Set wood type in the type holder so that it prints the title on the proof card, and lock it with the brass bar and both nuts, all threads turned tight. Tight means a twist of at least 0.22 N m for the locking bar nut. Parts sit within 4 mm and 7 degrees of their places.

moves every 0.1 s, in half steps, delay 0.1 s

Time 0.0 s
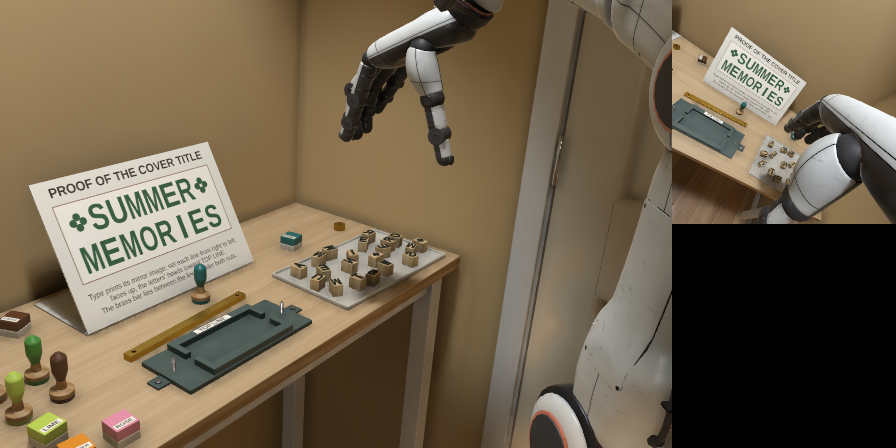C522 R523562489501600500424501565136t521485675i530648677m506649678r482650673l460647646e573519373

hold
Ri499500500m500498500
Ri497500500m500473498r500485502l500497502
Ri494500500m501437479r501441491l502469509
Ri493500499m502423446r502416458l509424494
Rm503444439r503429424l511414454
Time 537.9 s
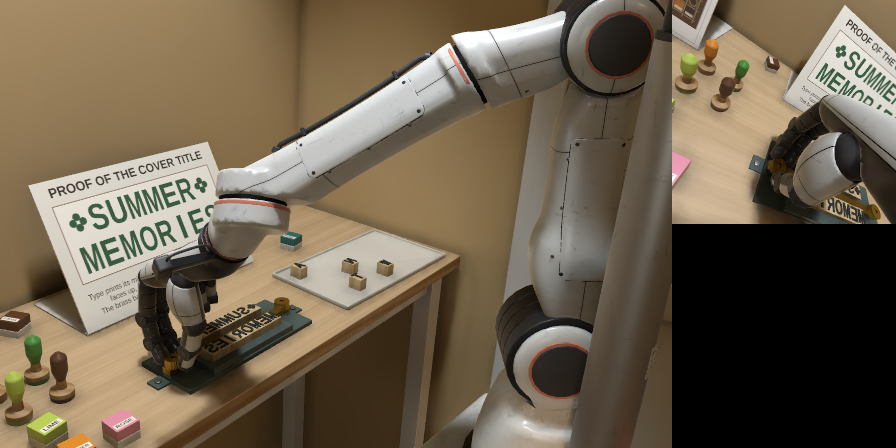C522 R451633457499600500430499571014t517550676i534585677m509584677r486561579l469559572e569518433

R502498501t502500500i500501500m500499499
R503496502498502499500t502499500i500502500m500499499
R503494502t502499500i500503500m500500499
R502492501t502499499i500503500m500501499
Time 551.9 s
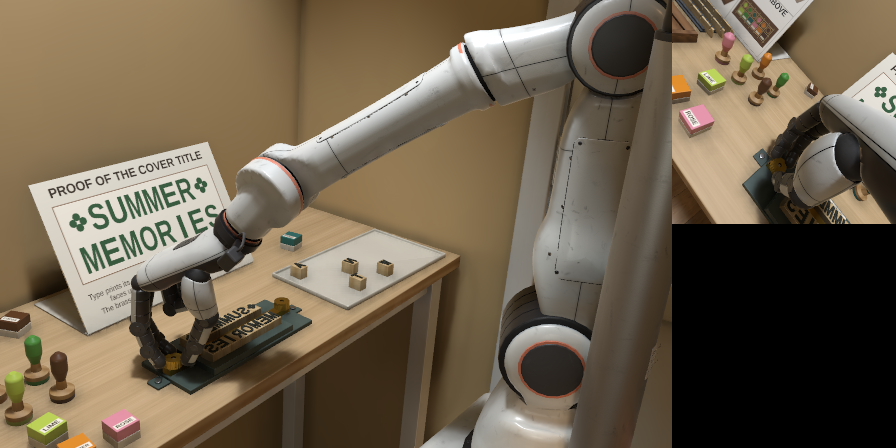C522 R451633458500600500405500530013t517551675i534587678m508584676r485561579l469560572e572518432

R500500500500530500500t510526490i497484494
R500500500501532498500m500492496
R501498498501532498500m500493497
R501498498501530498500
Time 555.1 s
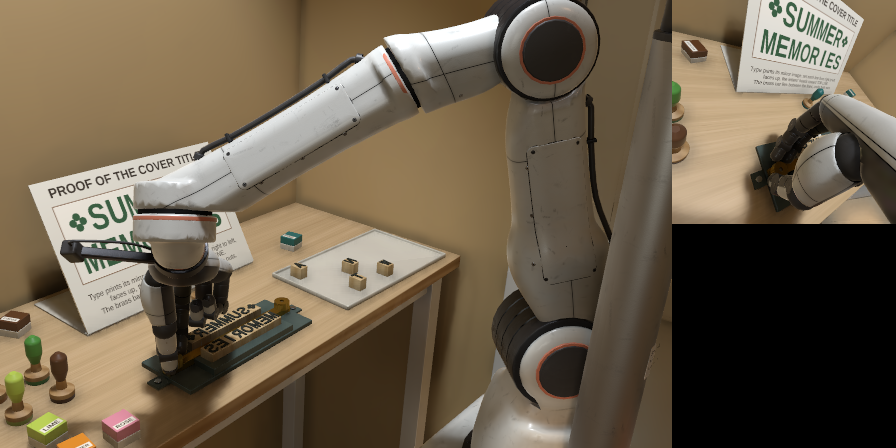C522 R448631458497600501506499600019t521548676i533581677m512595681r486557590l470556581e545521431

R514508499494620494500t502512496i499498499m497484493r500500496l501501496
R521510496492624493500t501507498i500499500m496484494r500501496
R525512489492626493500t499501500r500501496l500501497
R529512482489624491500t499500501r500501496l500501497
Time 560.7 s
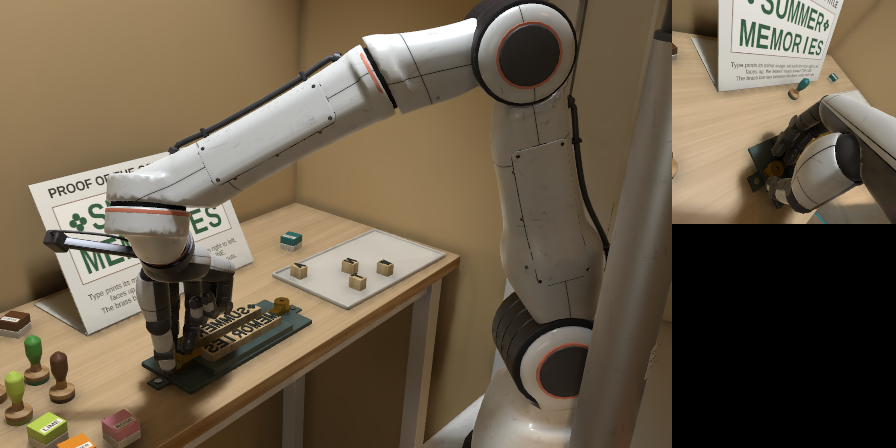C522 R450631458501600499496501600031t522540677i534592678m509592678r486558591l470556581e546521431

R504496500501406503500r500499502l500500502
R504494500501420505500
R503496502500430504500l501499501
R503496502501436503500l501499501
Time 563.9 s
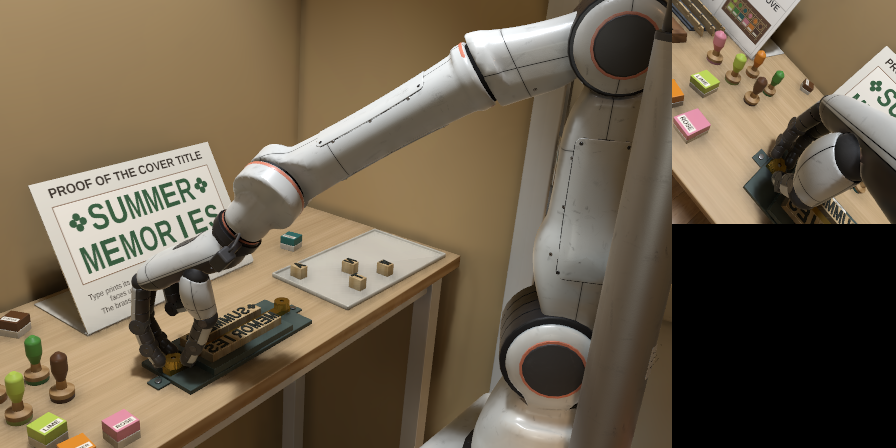C522 R451633457500600500407500537013t517551675i534586677m508583677r485561579l469559572e572518432

R502502501500534500500m500493497
R500502500500534500500t509519494
R500500500501536498500t510522492i497486495m500494497
R500500500501536498500t511525491i497485495m500492497
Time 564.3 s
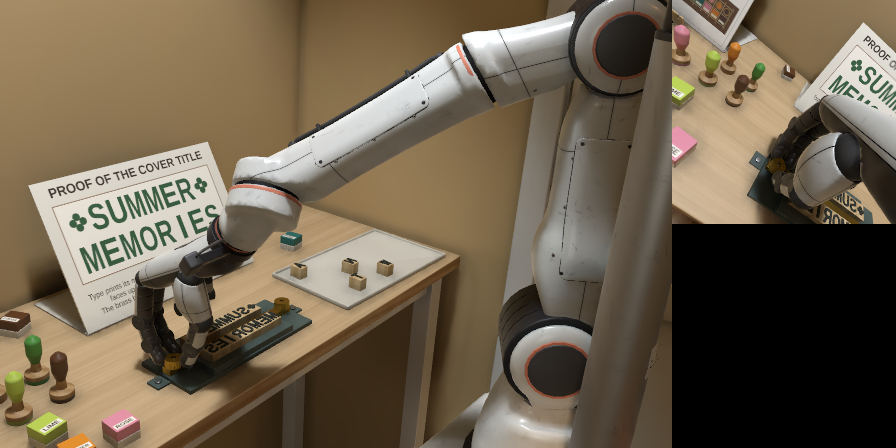C522 R451633458500600500419500559012t516551675i534587677m508583676r485561579l469559572e571518432

R500500500500536500500
R500500500500536500500t510519493i498489496m500493497
R500500500501522498500t504507498i499496499m499497498
R500498500499508497500t501500500i500501500m499499499
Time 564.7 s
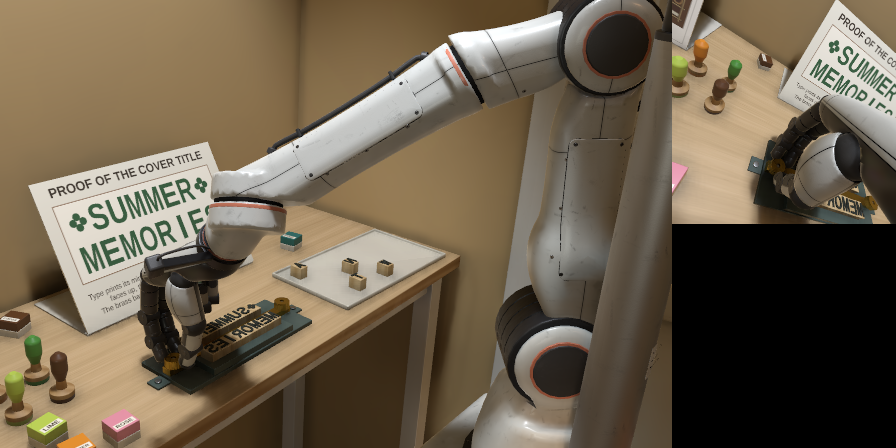C522 R451633458499600501434499575014t514550674i534586677m509585677r485561579l469559572e567518433

R501496498t502499500i500502500m499500499
R501494498t502499500i500503500m500500499
R500492500t502498500i500503500m500501499
R502494501t502493500i500506500m500506500r500499502l500499502
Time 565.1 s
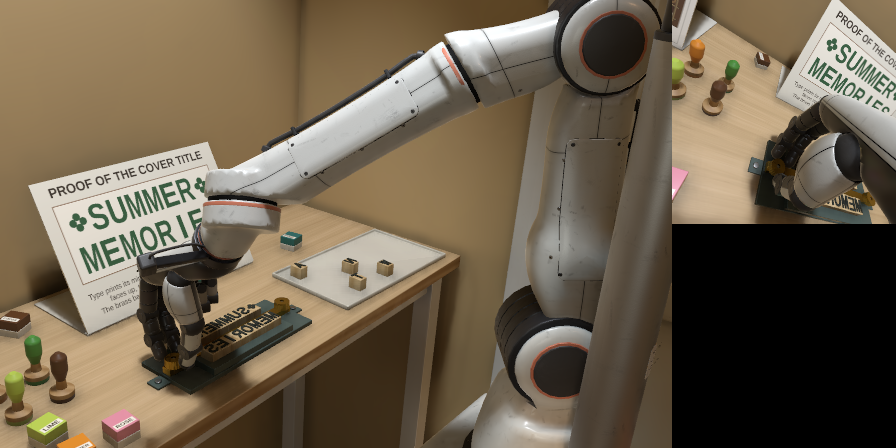C522 R451632457500600500435500576018t515548675i534589677m509585676r485561579l469559572e567518433

Rt504490501m500508501
Rt505492501r500497508l501497507
R502498501i500501501m500504501r500498505l501498505
Rt502499501r501496506l502497505
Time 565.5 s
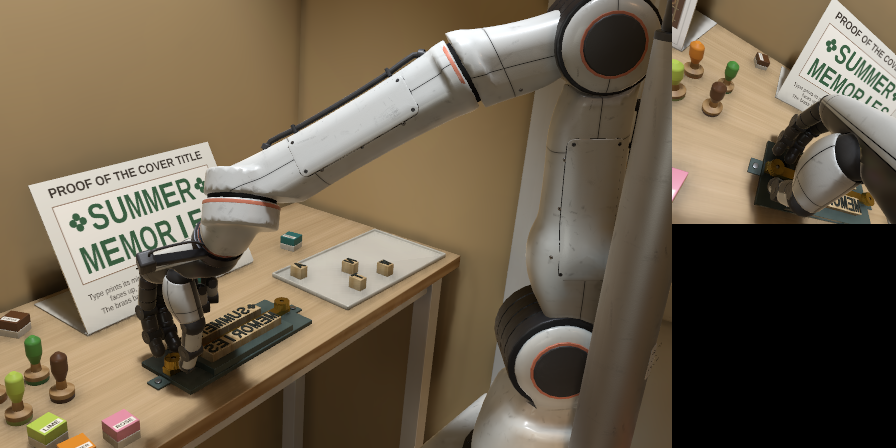C522 R451631457500600500435500576033t519539676i534594677m509593677r486558585l469557577e567518433

R502498501500496500500t501501501m500499501r500499508l501499507
R502502501500476500500t501502500m500499500r500500507l501500506
R502506501500454500500t501507499i499497499m500496499r500501502l500501502
R503506502499448502500t501500500i500499500m501500500r500500501l500500501
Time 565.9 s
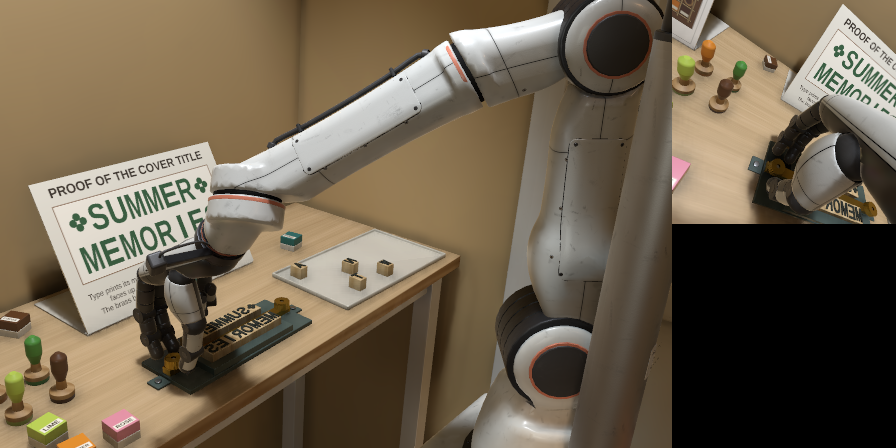C522 R451632457501600500426501567032t521540676i534594678m509593678r486557593l470555584e568518433

R502502504501458503500t500499501i500499500
R502498504501470503500m500501501
R502496501499474502500
R502496501499472502500
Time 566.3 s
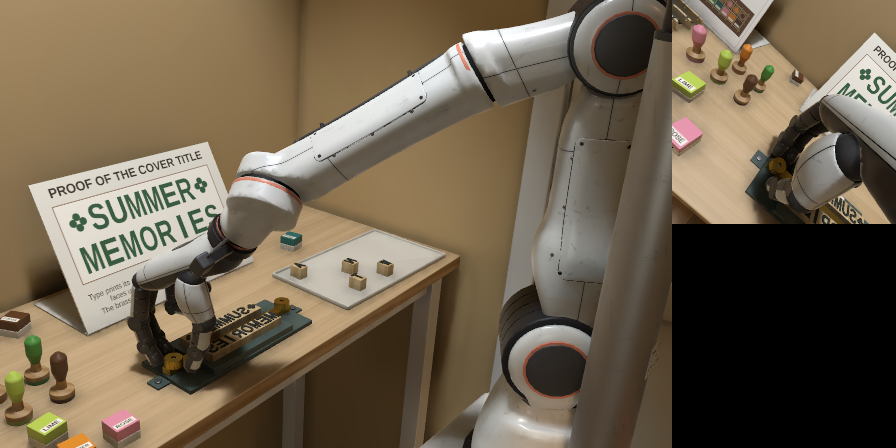C522 R451633458501600501409500542032t521540677i534593678m509593678r486557594l470555585e571518432

R501498503499474502500
R502498504499474502500
R501498503500474500500
R502498501500474500500t500503500i500499500m500498500
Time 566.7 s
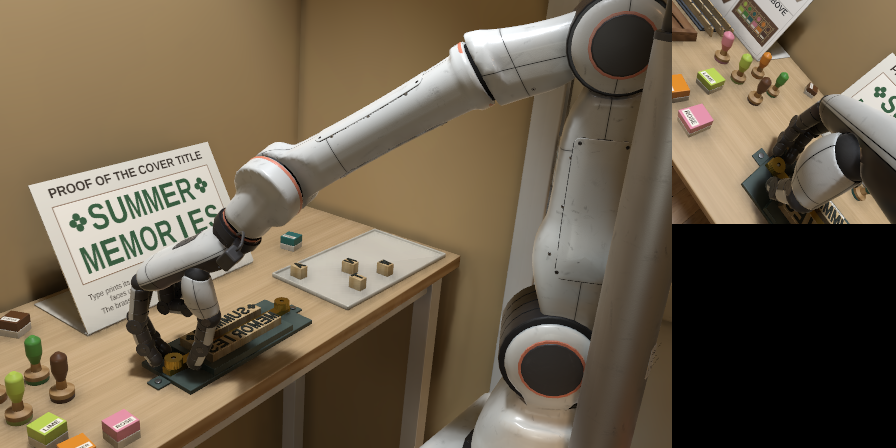C522 R451633458500600501403500523032t521540677i534593678m509593678r486557594l470555585e572518432

R502500501497472501500t500508500i500493500m500493500
R502500501497470501500t500513500i500488500m500487500
R501500503500468500500t500502499i500494500m500496499
R502500501500468500500t501507497i499497498m500498498r500501498l501501498
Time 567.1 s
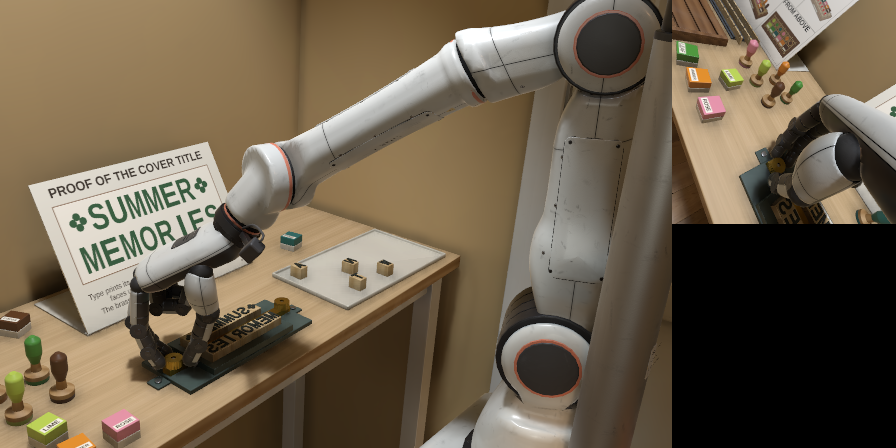C522 R451633458500600500400500501017t521548677i534587679m509584679r486557594l470555585e569518432

R503502502500468500500t502519493i498492496m500495496r500500496l501501496
R503500502499478502500t503529489i497487494m499489494r500500496
R502498501497492501500i498485495r500500496l501501496
Rt501525491m499490496r500500496l501501496
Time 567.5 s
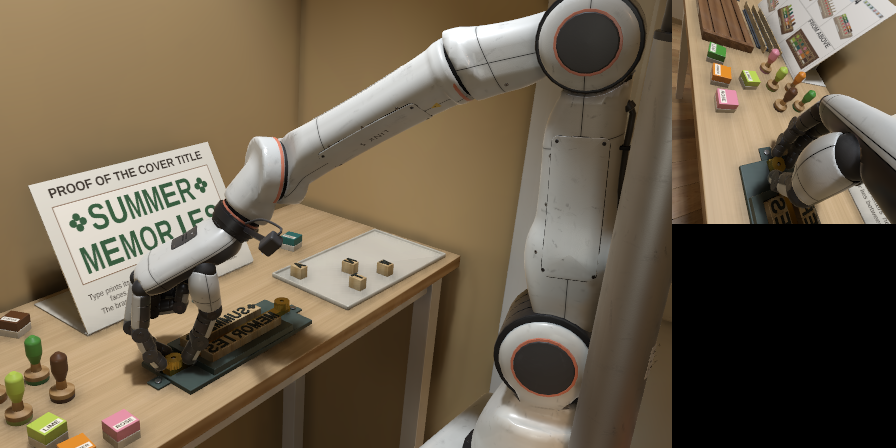C522 R451633458500600500402500482014t523550675i534589678m508582676r486557589l470556581e566518434

R500498500500502500500t501527490i497483495r500501496
R501498498500504500500r500501496l500501497
R501498498500504500500t500528489i497482494r500501496l500501497
R501498498500512500500r499501496l500501497
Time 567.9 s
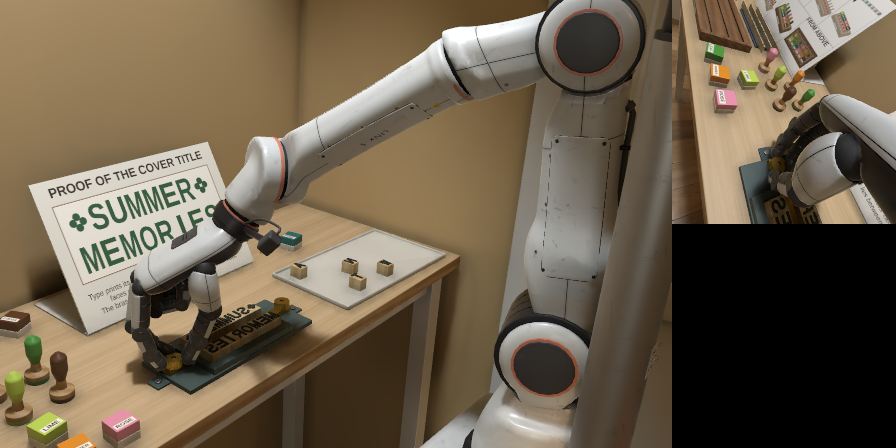C522 R451633458500600500401500485012t522551676i534588678m508580675r486558584l470558576e566518434

R501498498500524500500r499501496l500501497
R501498498500528500500
R501498498500528500500r500502498l500501498
R501498498500526500500
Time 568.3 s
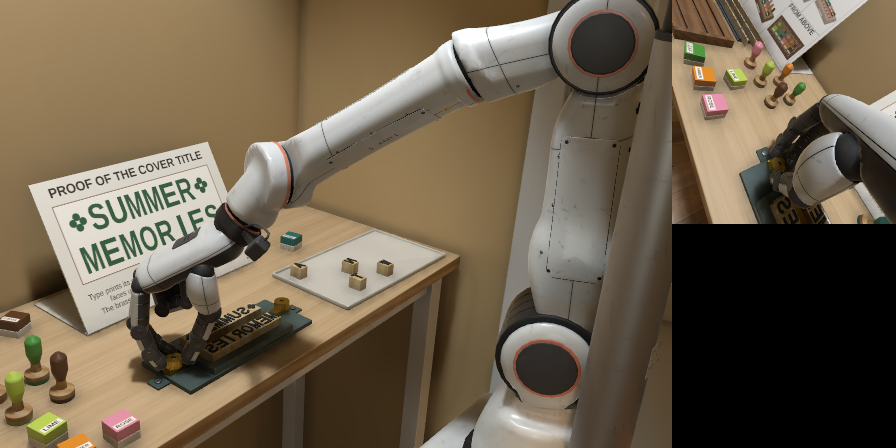C522 R451633458500600499400500501012t519551675i535587678m508581676r486559581l469559573e568518433

R501500498502526501500
R500500500503526499500t506527490i496484494r499502499
R500498500501526498500
R500498500500526500500
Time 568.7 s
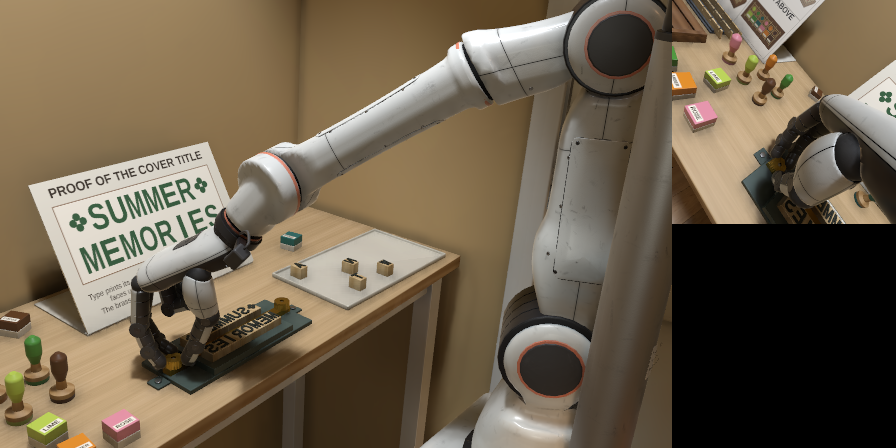C522 R451633458500600500403500524011t517552675i535586677m508582676r485561579l469560572e571518432

R502500501500528500500t509524491i497486495
R502500501500530500500t510519494i497489496m501494497
R502500501500532500500t511522493i497487496m501492497
R500500500501530498500t512525491i496485495m500491496
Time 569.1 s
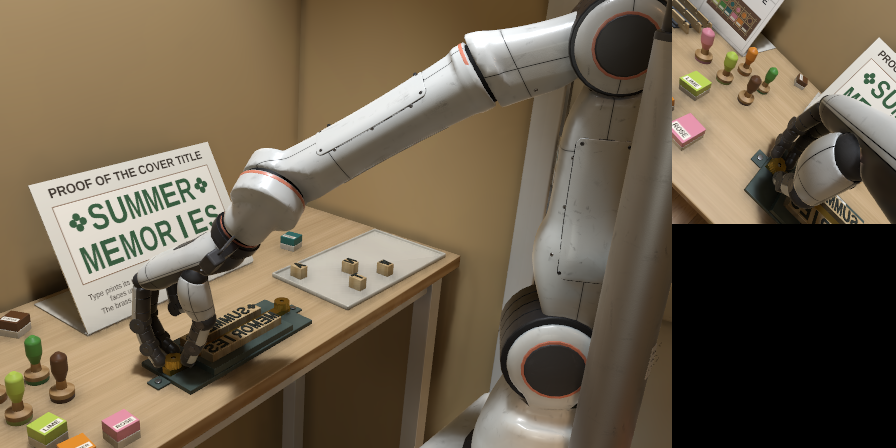C522 R451633458499600499410500544011t516552675i534587678m509581676r485561579l469560572e572518432

R499498497501530498500t512527490i496484494m499491496
R499500497500532500500
R499500497500532500500t514526490i497484494
R501498498501536498500t516526490
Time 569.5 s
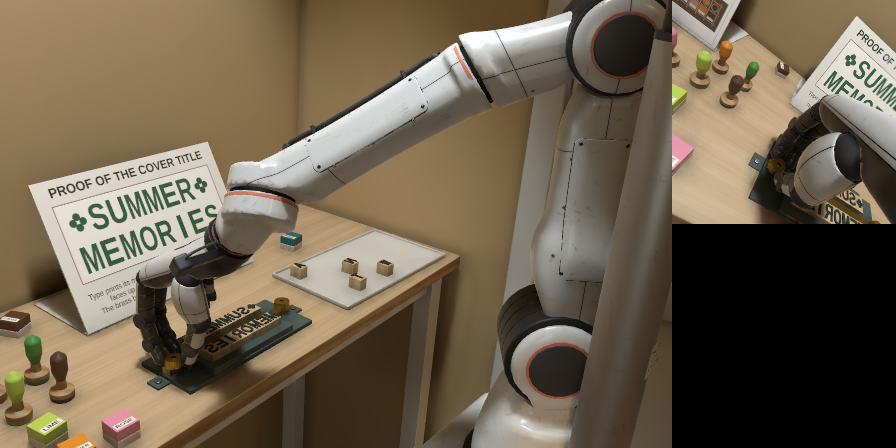C522 R451633458499600500423499564010t513552674i534586677m508582676r485561579l469560572e570518433

R501498498499536497500t512519494i498489496m500493497
R501498498498524499500t504505499i499497499m500497499
R499496497t501499500i499501500m499498499
R499494497t501498500i500502500m499499499
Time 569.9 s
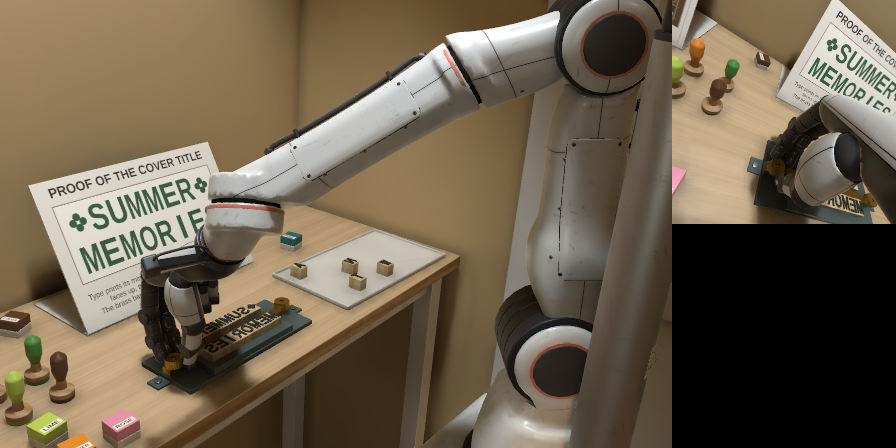C522 R451633458499600500435499576013t511551675i534586677m509585677r485561579l469560572e567518433

R501494498t502498500i500503500m500500499
R501494498t502499500i500503500m500501499
R503494499t504493500i500507500m500507500r500499502l500499502
Rt507489502i500507501m500509501r500498506l501497504
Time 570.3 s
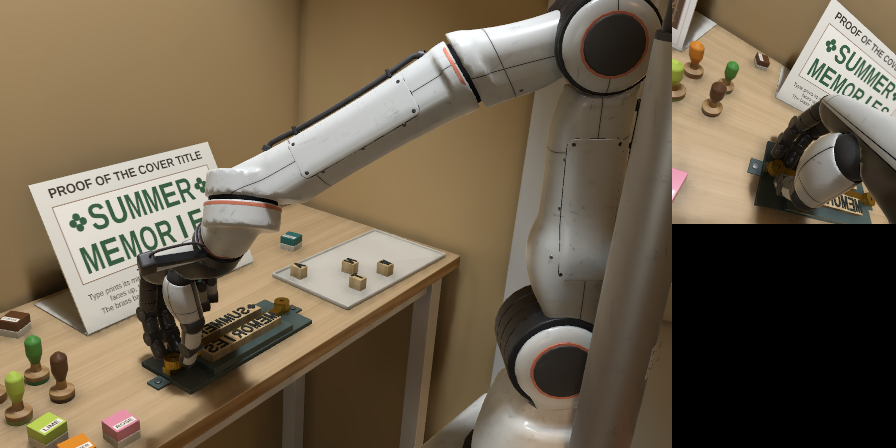C522 R451631457499600500435500576020t513548675i534590677m508586676r485561580l469559573e567518433

Rt507490502i500504501r501495507l501497508
Rt505495501m501504501r500498508l501499505
Rl500499503
R502500501500494500500t502502500r500500507l501499506
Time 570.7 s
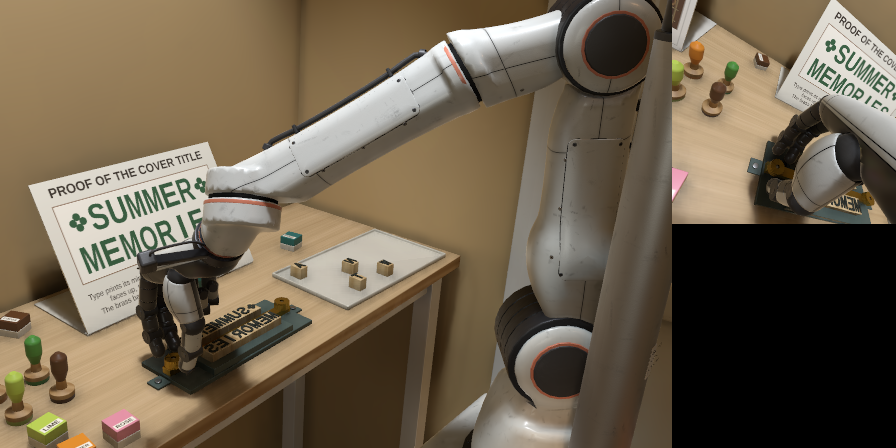C522 R451631457499600500435500576035t520538676i534595678m509594677r486557588l469557579e567518433

R502504501500470500500t501506500i500498500m500499500r500500504l501499504
R502508501500448500500t501502500r500500503l501500504
R503504502500452500500t500502500i500497500m500498500l500500501
R502498504499466502500t500498500i500499500m500499500r500500501
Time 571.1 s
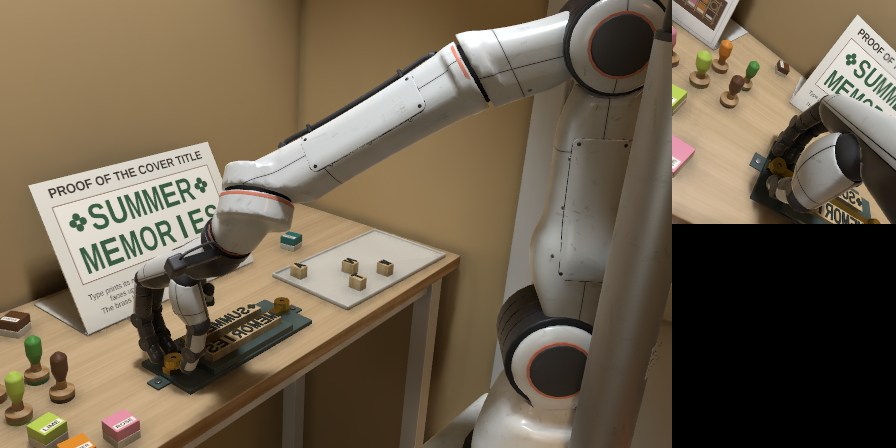C522 R451633457501600500418501557030t521542676i534593678m509593678r486557593l470556584e570518432

R501496503499472502500
R501498503499474502500i500501500
R503498502499474502500
R503498502499474502500
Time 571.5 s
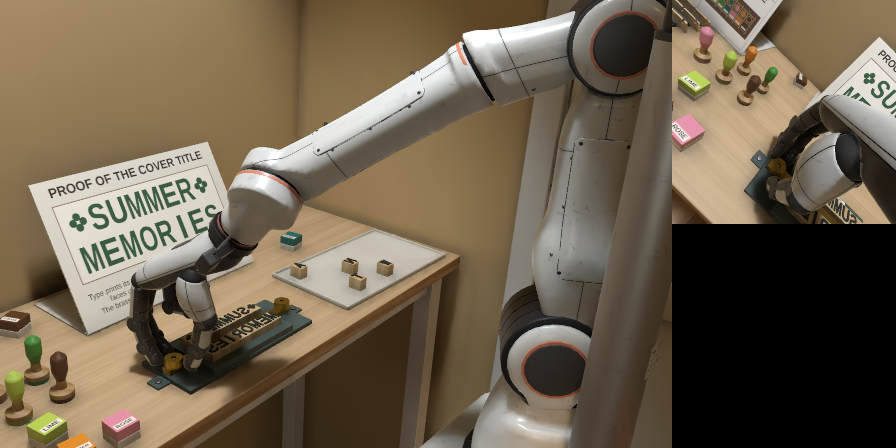C522 R451633458501600500407501537030t521541676i534592678m509592678r486557594l469555585e571518432

R501496503499474502500
R501498503500474500500t500504500i500494500m500496500
R502500501500474500500t500509500i500489500m500490500
R502500501499472502500t500511500i500488499m500489500
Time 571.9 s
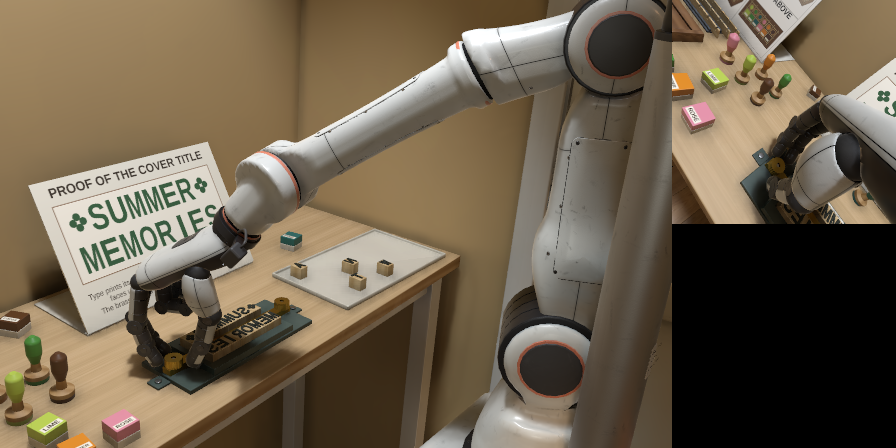C522 R451633458501600500401500515023t521544676i534589679m509588678r486557594l469555585e571518432

R502500501499472502500t500501500i499498499m500501500
R503502502500472500500t501506497i498495497m500500498r500500498l501500498
R503502502500478500500t502518493i497489496m499495496r500500496l501501496
Rt503527489i497484494m499488494r500500496
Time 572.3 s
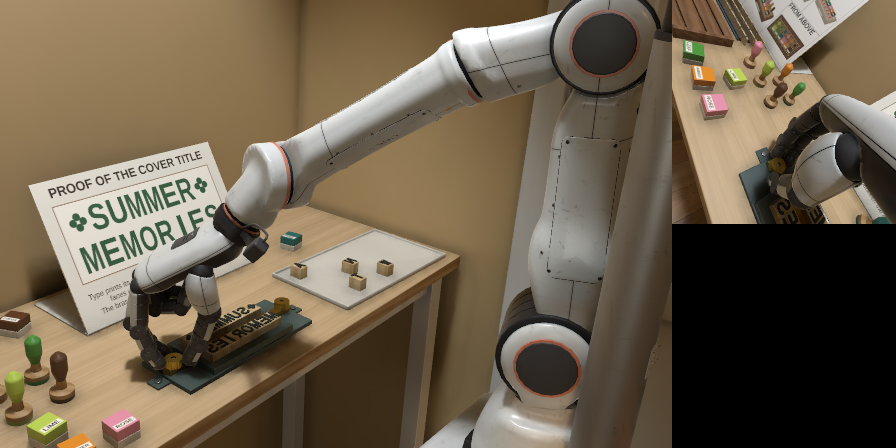C522 R451633458500600501400500497017t522548676i534588678m509585677r486557593l470555584e569518433

R502498501t502525491i498484495r500500496l501501496
R502498501498502499500t502523492i498483494m500493497r500500496l501501497
R502498501500504500500t502526491i497481494m500493498r500500496l501501497
R501498498500504500500r500501496l500501497
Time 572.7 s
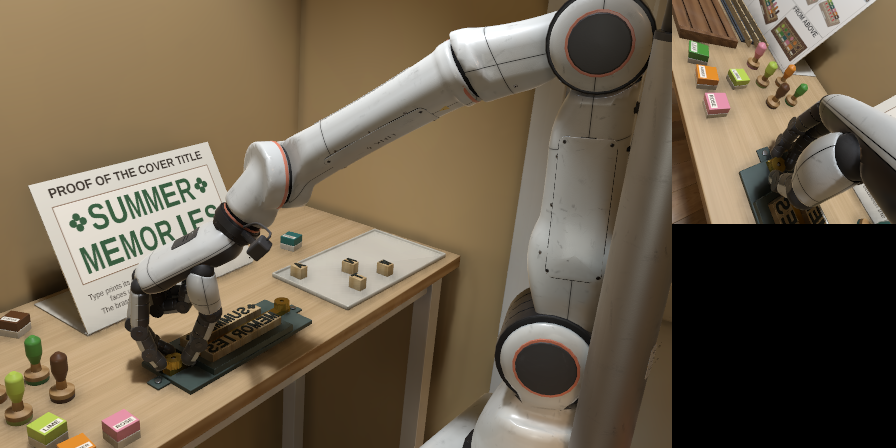C522 R451633458500600500400500496013t522550675i535587678m508580675r486557587l470557579e568518433

R503498499500508500500t502527490i496481494m500493498r500501496l500501497
R503498499500516500500r500501496l500501497
R503500499500524500500
R501500498500526500500m500492496r499501497l500501497
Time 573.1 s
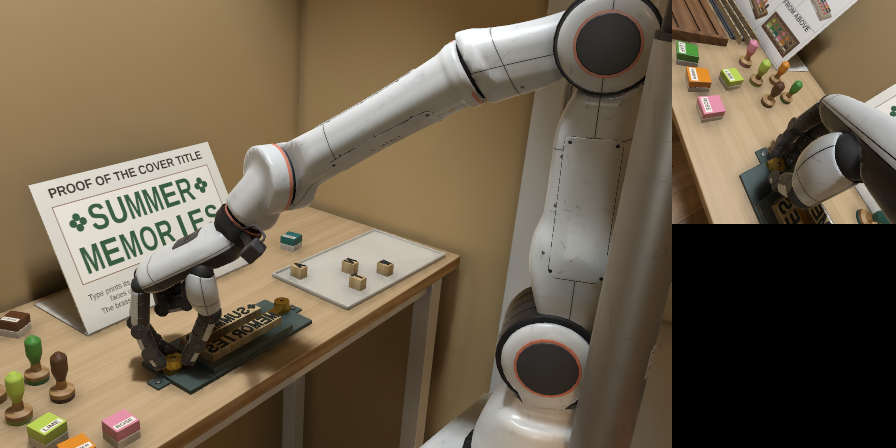C522 R451633458500600500400500506012t521550675i535587678m508581676r486558583l470558575e569518432

R503500499500526500500
R503500499501526498500
R500500500499526497500m500490496r500502499
R502500501498526499500
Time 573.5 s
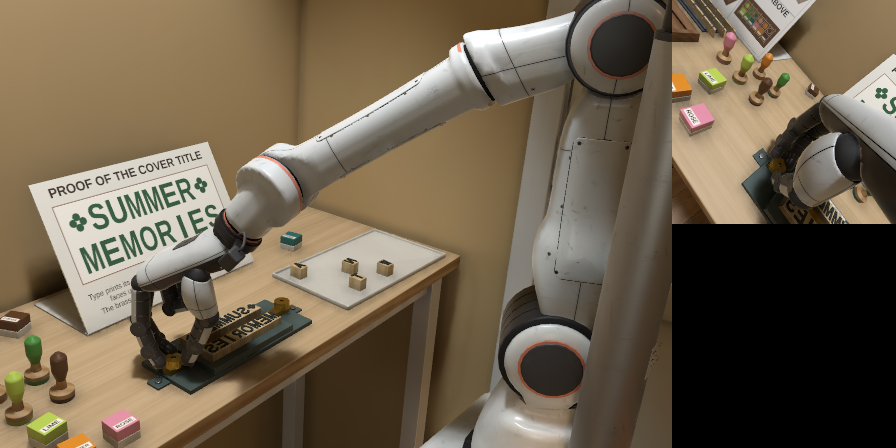C522 R451633458500600500404500528012t517551675i535585678m509582676r486559580l469559572e572518432

R502500501500528500500t508520493i496486495m500492497r500502498l500501499
R502500501501532498500
R503500499501536498500t511523492i496485495m499490496
R501500498500536500500t511526491i497482494m499489495
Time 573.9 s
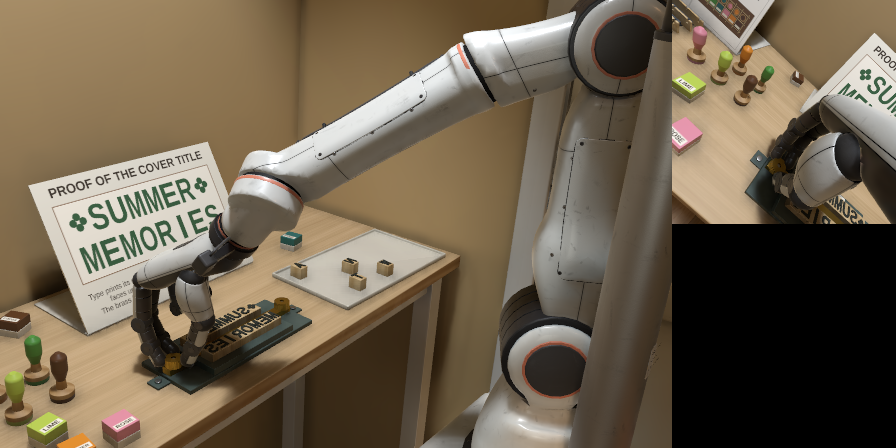C522 R451633458500600500412500547012t516551675i534586678m509582676r486561579l469560571e572518432

R501500498500536500500l501499501
R501500498501536498500t513526490r500501500
R501500498499536497500t515526491
R501498498499532497500t510516496i497490497m499493497
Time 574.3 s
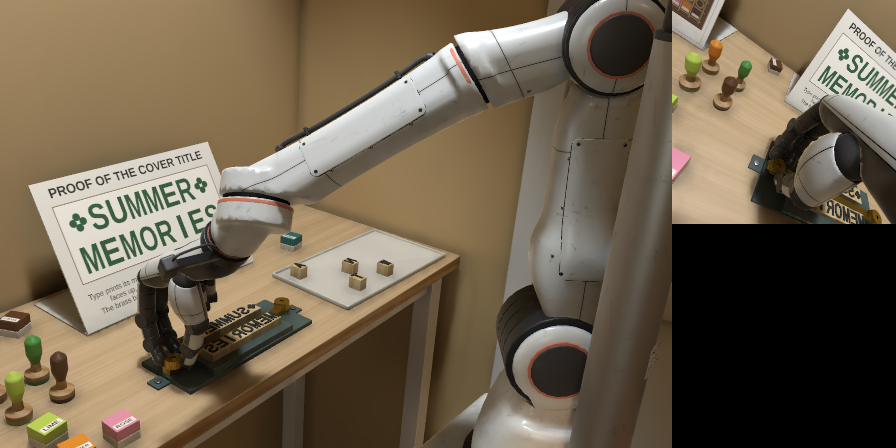C522 R451633458499600500430499571011t512552674i535583678m509583677r486561579l469559572e568518433

Rt503503500i499499500m500497499r500499500l500501500
R503496499t502499500i500502500m500499499
R503494499498504499500t503499500i500503500m500499499
R503492499t503498500i500502500m499500499
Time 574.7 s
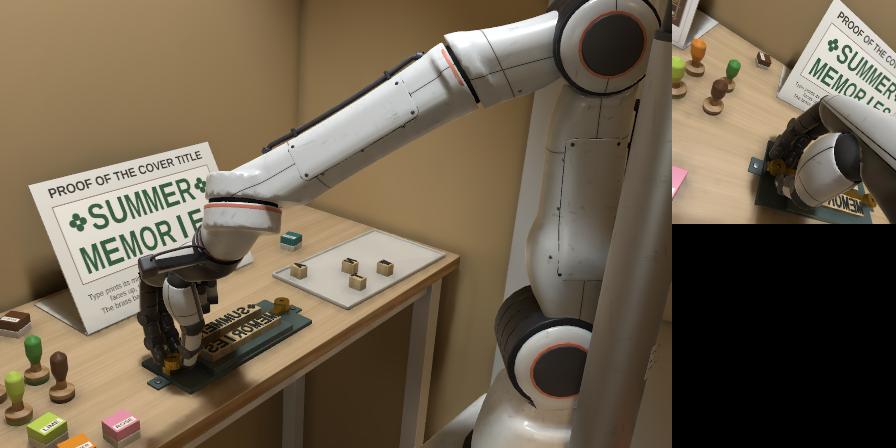C522 R451632458500600500435500576015t512550675i536586679m509585677r486560579l468560572e567518433

Rt502498500i500502500m499501499
R502494501t503492501i500508500m500507500r500499502l500499502
Rt505491501i499509499m500509501r500498508l501497506
Rt505492501i498506499r499499507l502495506
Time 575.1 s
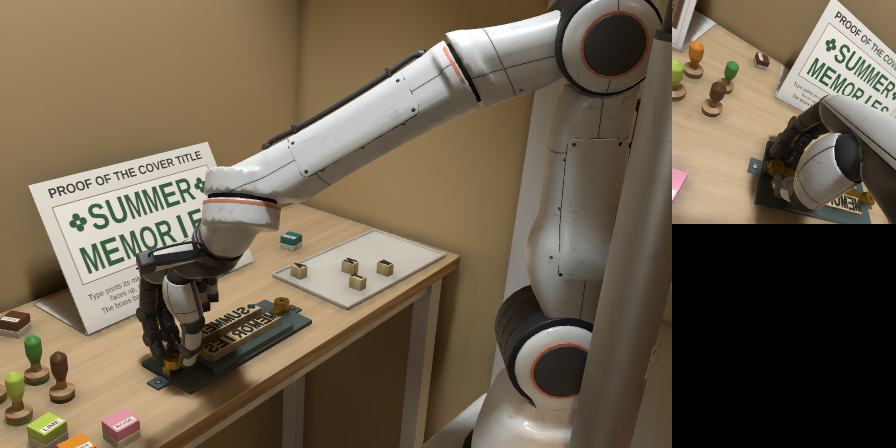C522 R451631457500600500435500576029t516543675i535593678m509591677r486559582l468559574e567518433

Rt504496501r500499505l501499505
Rt503498501r500500503l500500502
R502502501502488501500t502501501i500497501m500499501r500499507l501499506
R502506501502460501500t502504499i500499500m500499500r500499506l501499505
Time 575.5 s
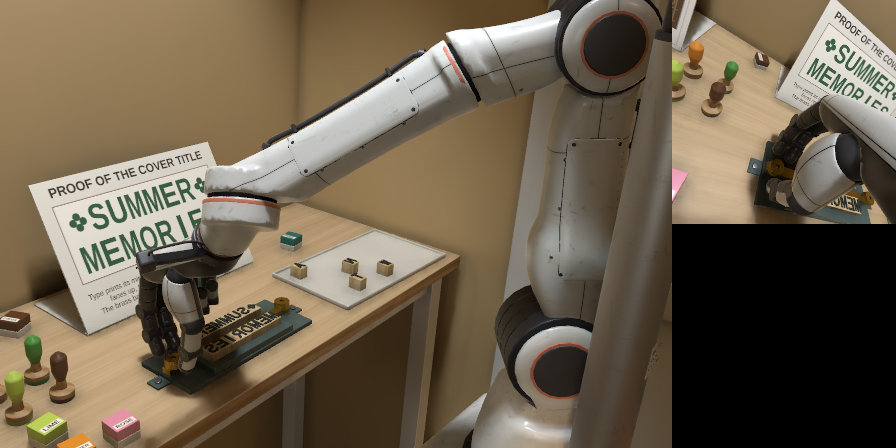C522 R451631457500600500435500576035t520538677i534595678m508594678r486558588l469557579e567518433

R503508502502446501500t501502500r500499505l501499504
R503502502501458503500i500499500
R503498502500472504500
R502496504498476503500
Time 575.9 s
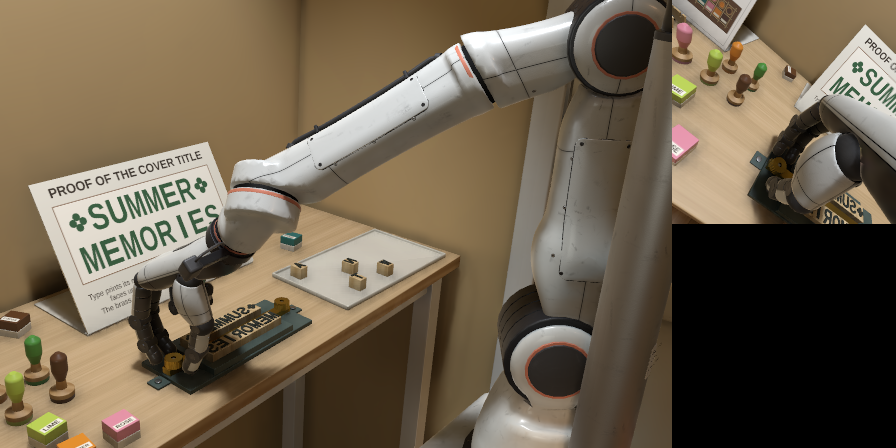C522 R451633457499600501413499549031t522540677i534593678m508593678r486557594l470555584e572518432

R502498504499476502500
R501498503499476502500
R502498501499476502500
R503498502501476503500
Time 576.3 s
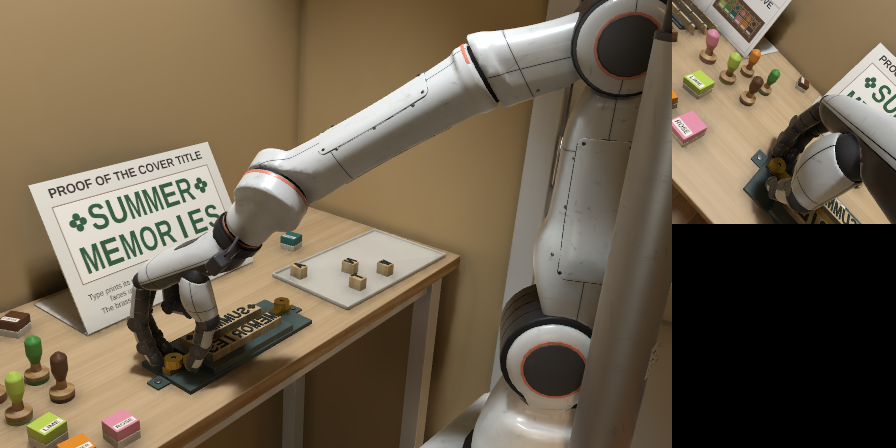C522 R451633458498600500405498531031t522540677i534593678m508593678r486557594l470555584e573518432

R503498502502476501500t500503500i500496500m500498500
R501498503500476500500t500505500i500494500m500496500
R501500503499476502500i500494500
R502502501499476502500t500504500i500499500m501496501
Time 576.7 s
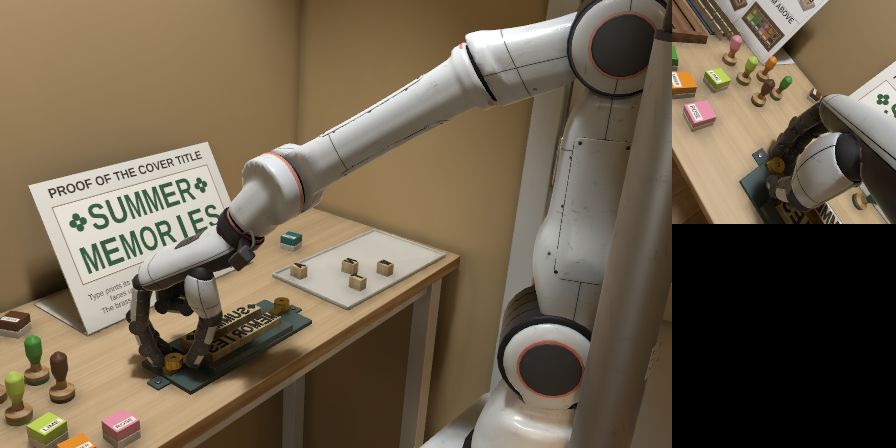C522 R451633458497600501401497513023t522545677i534589679m508589678r486557594l470555584e572518432

R502500501499476502500t500504500m501496500
R502500501499476502500t500504500m500495500
R502500501499482502500t500504500m500494500
Rt499499500m500495500
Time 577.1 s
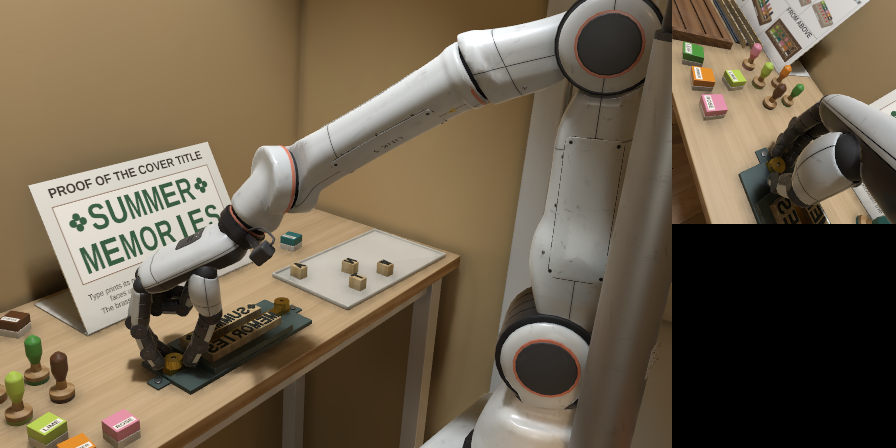C522 R451633458496600500400496496018t522548677i534590679m509584678r486557594l470555584e569518432

Rt499501500i500498500m500499500
Rt500512496i499493498m499496497r500500498l500500499
R504500500500502500500t502523493i498488497m499492496r500500496l501500496
R507498499t503524492i498488496m499491495r500500496
R510498499500504500500t503523492i498486495m500492496r500500496l501501496
